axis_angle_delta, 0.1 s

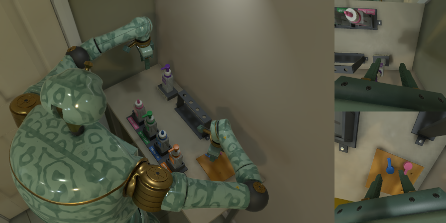R 424 -299 888, 1 0 -100, 99 13 1, 43. L 595 172 1052, 0 -1 -100, 57 82 0, 48. Base. Camera -161 -427 2025, 48 31 -82, 53 -85 -1

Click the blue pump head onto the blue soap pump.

right position: 0.0 0.0 -0.6; rotation: -0.55 -0.41 -0.73 0.1
left position: 0.0 0.0 0.0
base: 0.0 0.0 0.0
